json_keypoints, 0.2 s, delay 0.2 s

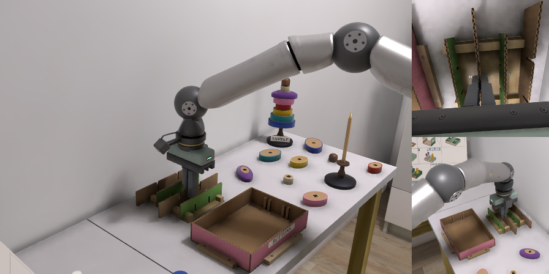R 679 228 36, 0 0 -100, 100 0 0, 3. Camera 16 963 599, 59 -70 -39, -76 -65 3
{"arm": {"points": [679.2, 228.2, 155.8, 667.5, 227.8, 35.9, 690.3, 227.9, 35.8]}}

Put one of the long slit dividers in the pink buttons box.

{"arm": {"points": [676.3, 227.8, 189.8, 666.0, 227.4, 69.8, 686.0, 227.5, 69.8]}}
